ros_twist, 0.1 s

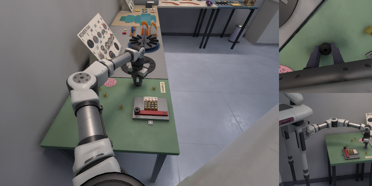R 781 -349 17, -1 0 -100, -88 -47 1, 29. Base. Camera 239 -41 573, 60 -35 -72, -51 -86 0

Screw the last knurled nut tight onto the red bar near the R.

twist: {linear: {x: 0.000, y: 0.000, z: 0.109}, angular: {x: 0.01, y: 0.01, z: 0.06}}
gripper: {position: 0.025}
cmd_vel: {linear: {x: 0.000, y: 0.000}, angular: {z: 0.00}}
